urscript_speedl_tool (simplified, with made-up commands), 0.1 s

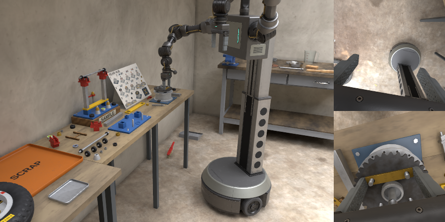R -4 671 2345, 0 100 0, -40 0 -92, 85. L 280 245 1636, 0 100 0, -35 0 94, 110. Base. Camera 785, 0 35 94, 100 0 0

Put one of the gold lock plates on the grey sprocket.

right: speedl(in_tool([0.000, 0.000, 0.000, 0.00, 0.00, 0.00]), a=5)
right: rq_move(24)
left: speedl(in_tool([0.000, 0.000, 0.000, 0.00, 0.00, 0.00]), a=5)
left: rq_move(0)
set_base([0.000, 0.000, 0.00])
